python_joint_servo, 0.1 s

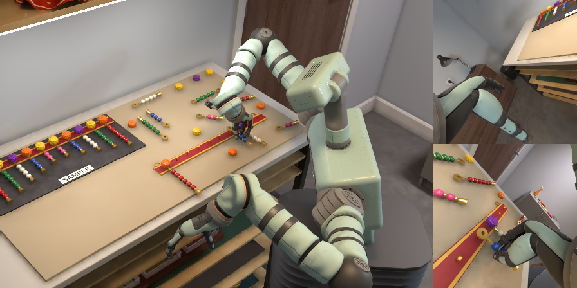R joints 119 81 -99 133 -110 133 -20, 341 -278 38, 0 0 -100, -72 -69 1, 10, tips 13 26 104, 19 48 106, 4 50 106. L joints 136 111 -96 123 115 -97 87, 476 373 181, 0 0 -100, -96 -29 0, 81, tips 13 10 103, 18 -89 104, 3 -90 105. Torso joints 133. Base. Camera 485 1325 1227, -3 -79 -61, -100 -3 9
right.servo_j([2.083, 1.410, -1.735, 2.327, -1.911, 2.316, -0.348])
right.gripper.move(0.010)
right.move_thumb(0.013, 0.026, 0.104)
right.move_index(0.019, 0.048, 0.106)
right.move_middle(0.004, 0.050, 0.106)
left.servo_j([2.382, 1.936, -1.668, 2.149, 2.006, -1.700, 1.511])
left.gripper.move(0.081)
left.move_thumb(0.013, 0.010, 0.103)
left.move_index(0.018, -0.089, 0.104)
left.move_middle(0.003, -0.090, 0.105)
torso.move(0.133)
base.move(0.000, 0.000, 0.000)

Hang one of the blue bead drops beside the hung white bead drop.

right.servo_j([2.068, 1.413, -1.730, 2.327, -1.909, 2.299, -0.330])
right.gripper.move(0.000)
right.move_thumb(0.015, 0.043, 0.098)
right.move_index(0.017, 0.036, 0.102)
right.move_middle(0.003, 0.045, 0.103)
